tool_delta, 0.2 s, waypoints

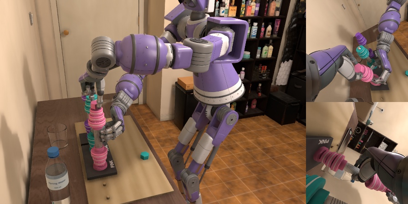R -178 520 817, -69 15 -70, 71 0 -70, 24, tips 15 27 124, 21 65 125, 4 67 125, -13 66 122. L -185 384 813, 0 100 0, 61 0 -79, 19, tips 15 -24 124, 15 -69 125, 6 -45 63, -10 -42 56. Base. Camera 677, 1 42 91, 100 -3 0

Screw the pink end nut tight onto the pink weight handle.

R500500500500500500485t500504499i500497499m500500500r500498499 L500500501500500456504t500504500i500496500m500500501r500500501 B500500500
